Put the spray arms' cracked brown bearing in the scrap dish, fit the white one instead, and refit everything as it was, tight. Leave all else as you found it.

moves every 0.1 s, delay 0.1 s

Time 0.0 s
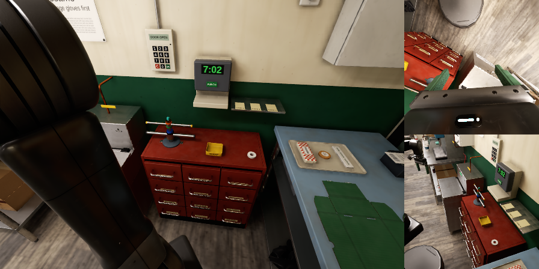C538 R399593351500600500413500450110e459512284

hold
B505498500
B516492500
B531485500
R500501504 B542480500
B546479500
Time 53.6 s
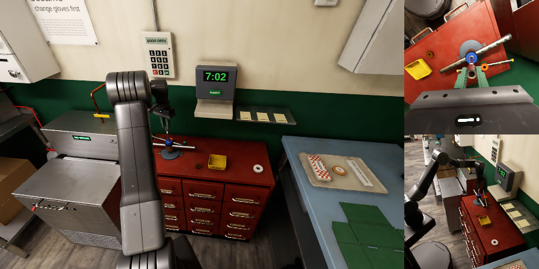C538 R451639442500600500414500551021e452548355

R476505488
R468524485
R466538483501499500500
R469548485
R475552487
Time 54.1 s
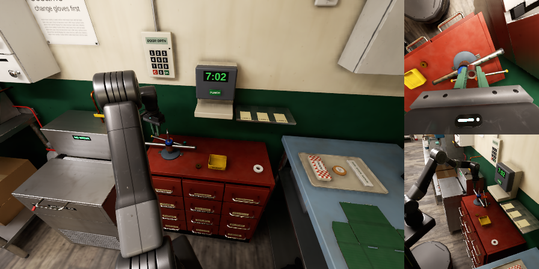C538 R436650435500600500414500550021e446548353

R481556490500500500500
R485557492
R490554495
R496547496
R499533498
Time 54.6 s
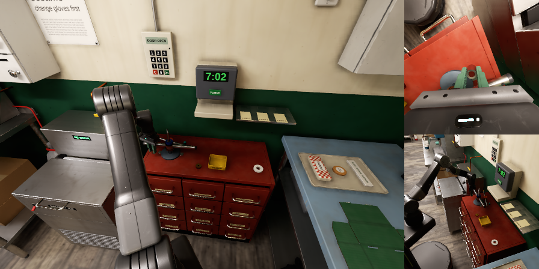C538 R428680432500600500414500550021e437560360

R499519499
R500508499
hold
R500499499
hold
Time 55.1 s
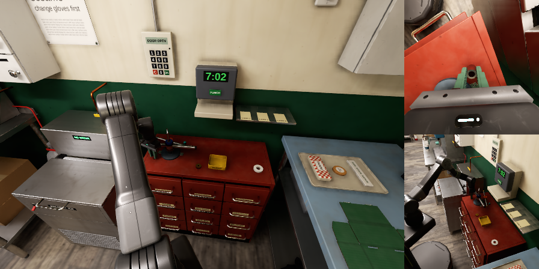C538 R428687431500600500413500550021e436566363

R500499499500500500521
hold
hold
hold
R500497499
R500485499500501500500
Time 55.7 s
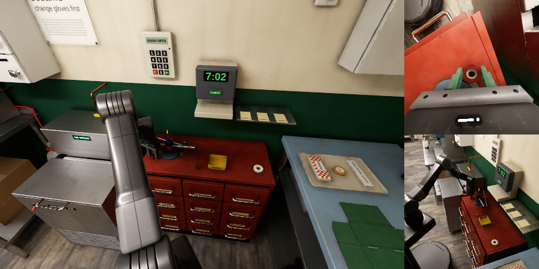C538 R428687431500600500413500550042e436566363

R499471500499503500514
R497457501498511502500
R496450502497520503500
R495449504496526504500
R495451506495530505500
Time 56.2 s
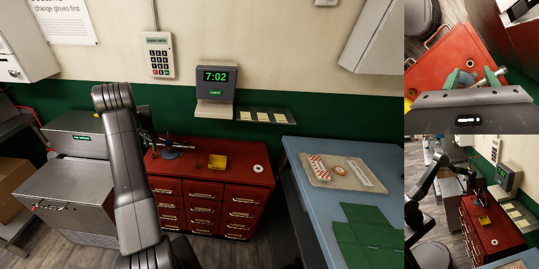C538 R426668433497600497426499567056e438558359

R498453509495533506500
R504456510496534506500
R515464511497535507500
R526473512498535508500
R535488511499534508500
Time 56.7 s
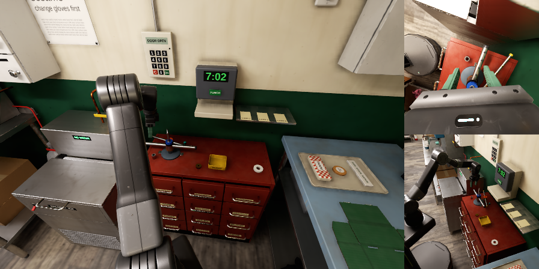C538 R430646438482598497480500598056e446551355

R540504508500534508500
R539520504501533507500
R535531502502530506500
R525538501502524505500
R516540500502519504500
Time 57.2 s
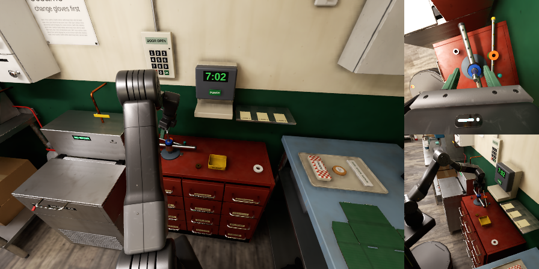C538 R449654442471595512538500592056e459547355

R507532499501511502500
R502521499501504500460
R500509499501500500460
R499502498500500500460
R500499499500500500460
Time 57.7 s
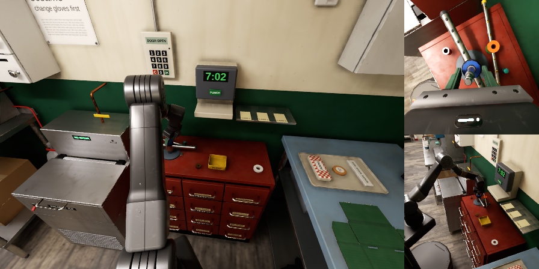C538 R452667442470594517551500586039e461552359

R500499499500500500490
R500499499500500499490
R500499499500500499490
R500499499500500500500
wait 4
R500499499500491500500
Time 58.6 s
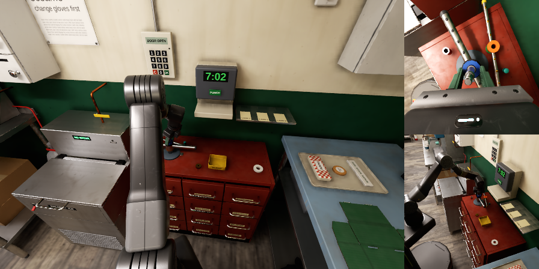C538 R452667442470594517551500586038e461552360

R500499499500480500500
R500499500500464500500
R500499500500451500500
R499499500500445500500
R499499500500445500500
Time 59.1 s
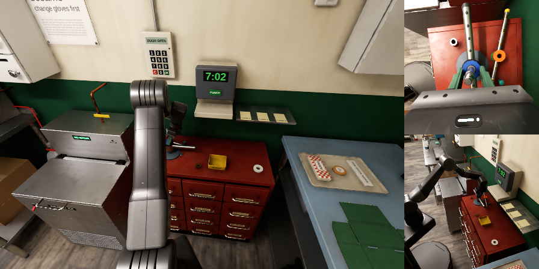C538 R452667442466594501505500600038e462558364

R499499500501445500500
R499499500501445500500
R499499500500445500500
R499499499500445500500
R498499499501445500500
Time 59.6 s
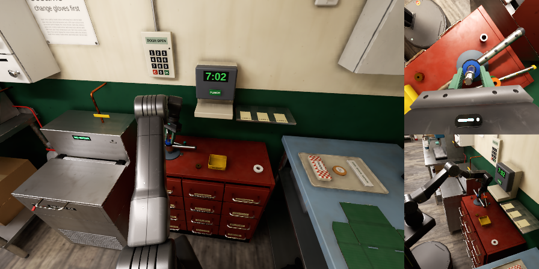C538 R452667442481594472418500557038e457575373

R498499499500445500500
R499499499500445500500
R499499499500445500500
R499499498500445500500
R499499498500446500500
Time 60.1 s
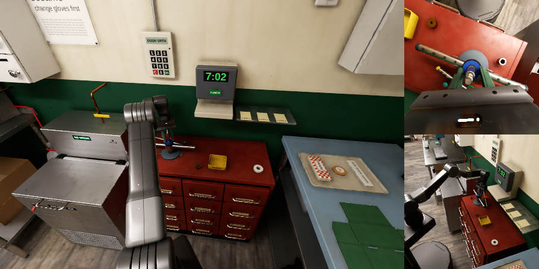C538 R451667442514594469409500459038e446580373

R499499498500446500500
R499499498500445500500
R500498498500445500500
R500498498500446500500
R500498498500446500500
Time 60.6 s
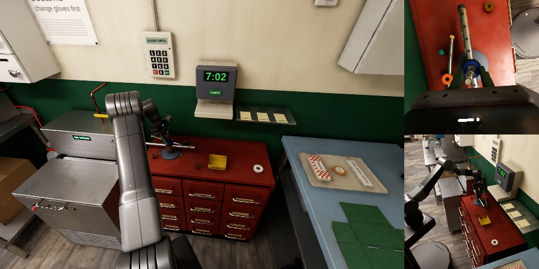C538 R451667442534594496487500401038e440566365

R500498498500446500500
R501498498500446500500
R501499498500446500500
R501498499500449500500
R501498499500452500500
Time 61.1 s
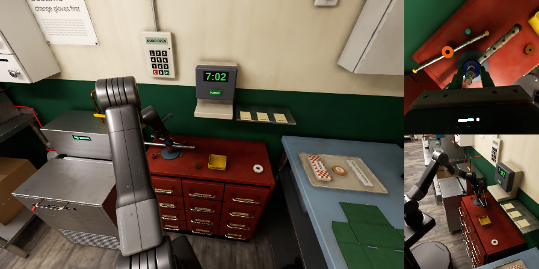C538 R451666442521594527578500437038e444552356

R501498499500455499500
R501498499500460499514
R501498499500473500500
R500498499500489500500
R500498499500498499500
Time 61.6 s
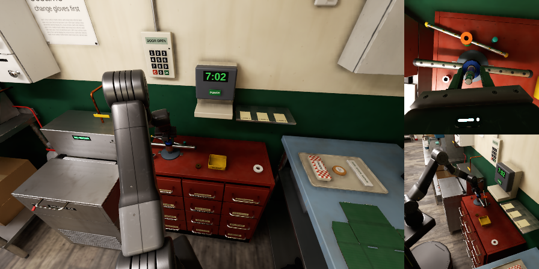C538 R451666441497594534600500507038e451547354

hold
R500500499500512500500
R499500499500528500500
R498500499500539500500
R498499499500544500500
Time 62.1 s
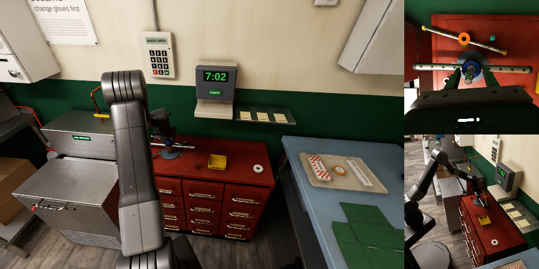C538 R451666441504594534600500490052e449548354

R500499500501547500500
R500499500501551500500
R500499500500555500500
R499499500500556500500
R499500499500556500500
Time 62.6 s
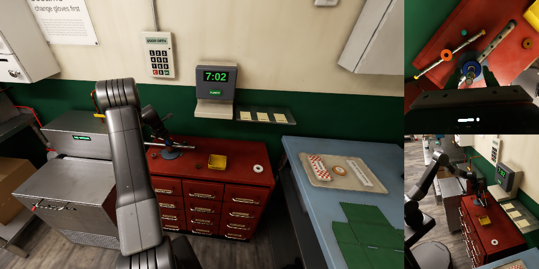C538 R451666442529594518554500416052e442555358

R500500499500556500500
R501499500500555500500
R501499500500555500500
R501499499500556500500
R501499499500556500500
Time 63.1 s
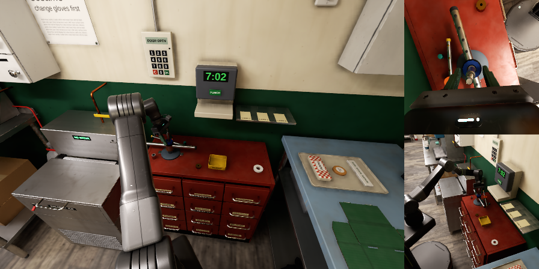C538 R451666442530594485455500411052e441571368

R501499499500555500500
R501500499500555500500
R501499499500555500500
R501499499500555500500
R501498499500555500500
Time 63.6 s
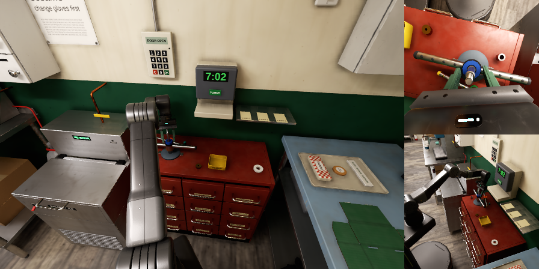C538 R452667442503594466400500493052e450580374

R500499498500556500500
R500499498500556500500
R500498498501555500500
R501498498501553500500
R501499498500547500500
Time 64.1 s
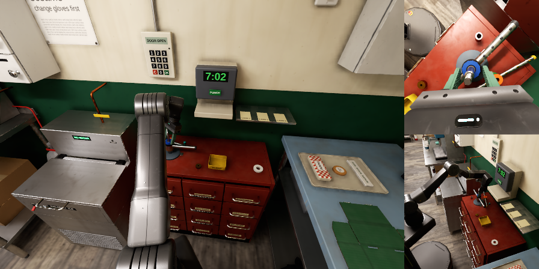C538 R452666442472594480443500582052e460569370

R500499498500535500460
R499499498500518500460
R500499499500505500460
hold
hold
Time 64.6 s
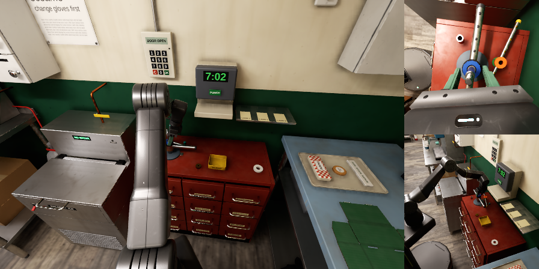C538 R452666442466594497492500600052e462560366

R499498499501500500461
hold
hold
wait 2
R499498499501484500500
R499498500501466500500
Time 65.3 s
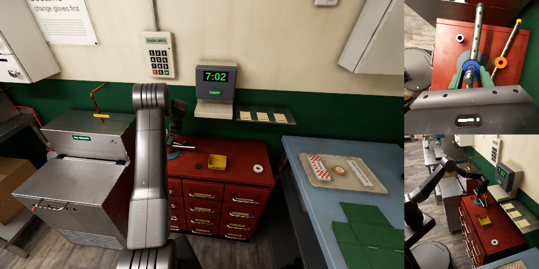C538 R452666442466594497491500600038e462560366

R499498500501454500500
R499498500501448500500
R498498500501445500500
R498498500500444500500
R498498499500444500500
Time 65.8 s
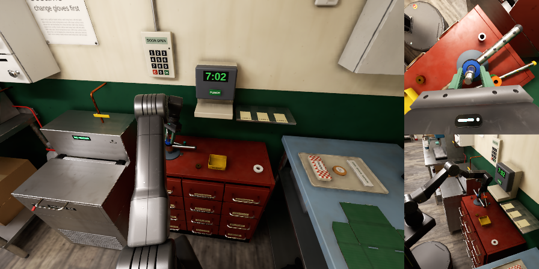C538 R452666442480594473421500561038e458573372

R498498499501444500500
R498498499500444501500
R498498498500444500500
R498498498500444500500
R499498498500444500500
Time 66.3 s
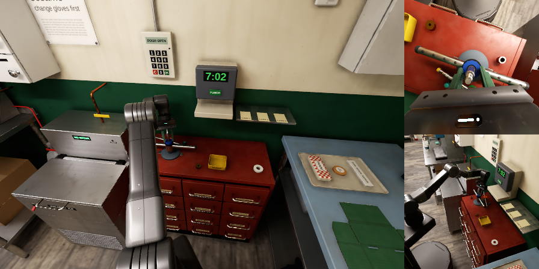C538 R451666442513594469407501463038e447580373

R499498498500444500500
R499498498500444500500
R499498498500444500500
R500498498500444500500
R500498498500444500500
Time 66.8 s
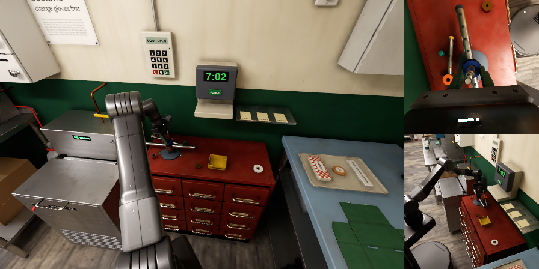C538 R451666442534594495484501401038e440566365

R500498498500445499500
R500498498500445499500
R501498498500445500500
R501498498500448499500
R501498498500452499500
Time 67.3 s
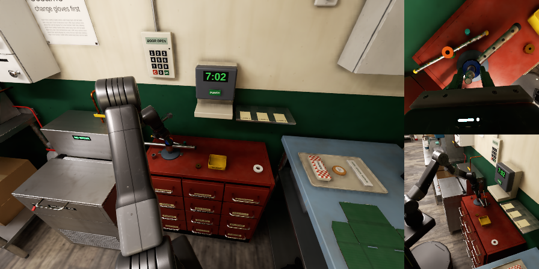C538 R451666442521594526577501436038e444552356

R501498499500456499500
R501498499500459499514
R501498499500470499500
hold
R500499499500497499500
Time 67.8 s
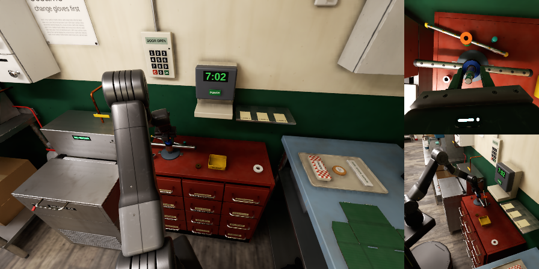C538 R451666441497594534600500507048e451547354

hold
R500499498500510500500
R500499498500526500500
R499499499500538500500
R498499500500544500500
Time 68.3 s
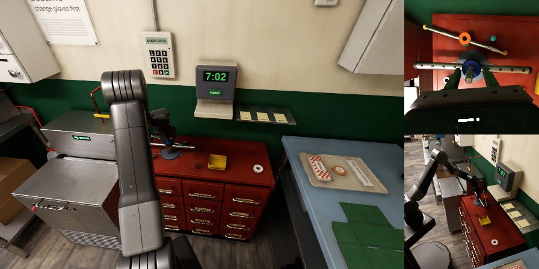C538 R451666441503594534600500492052e450547354

R499499500501547500500
R499499499501551500500
R500499500500554500500
R499499500500556500500
R500499500500556500500
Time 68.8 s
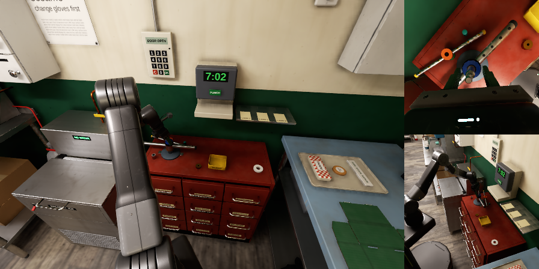C538 R451666442528594519556500417052e442555358

R500499500500556500500
R501499500500555500500
R501500499500555500500
R501500499500556500500
R501499500500556500500
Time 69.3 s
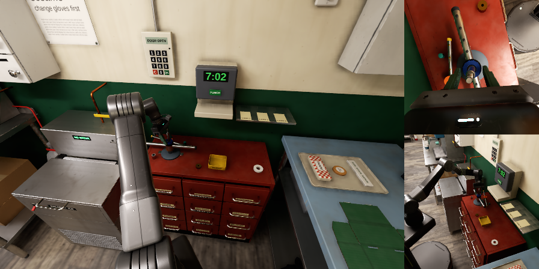C538 R451666442531594486457500410052e441570368

R501499500500555500500
R501499499500555500500
R501499498500555500500
R501499498500555500500
R501498499500555500500
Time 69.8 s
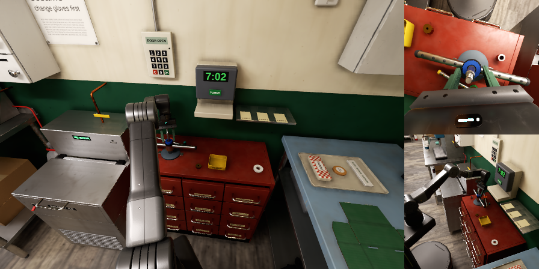C538 R451666442503594466400500491052e450580374

R501499499500556500500
R501499498500556500500
R500499498501555500500
R500498498501553500500
R500498498500547500500
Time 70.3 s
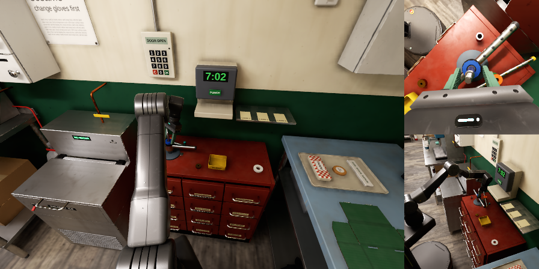C538 R452666442473594480441500581052e460569370

R500499498500537500460
R500499498500520500460
R500499499501506500460
hold
R499499498500500500460
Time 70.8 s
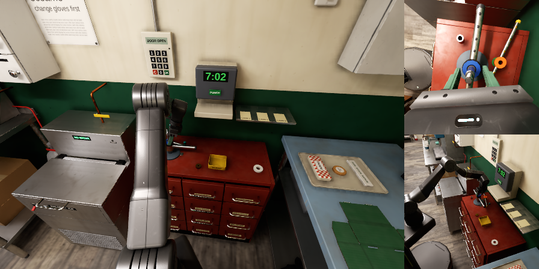C538 R452666442466594497491500600046e462560365

R499499499500500500490
R499499499500499500490
R499499499500499500490
hold
hold
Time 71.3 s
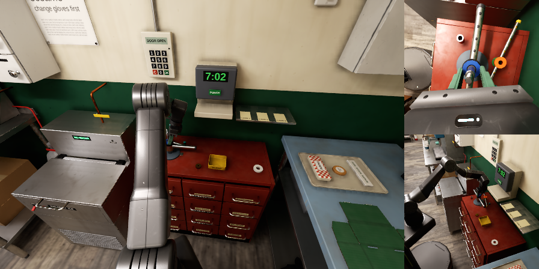C538 R452666442466594497491500600038e462560365

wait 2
R499498499500484500500
R499498500500467500500
R499498500500455500500
R499498500500448500500
R498498500500445500500
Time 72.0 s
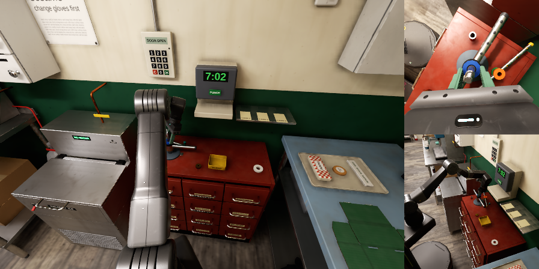C538 R452666442472594480443500582038e461567369

R498498500501444500500
R498499499501444500500
R498499499500444500500
R498499498500444500500
R498499498500444500500
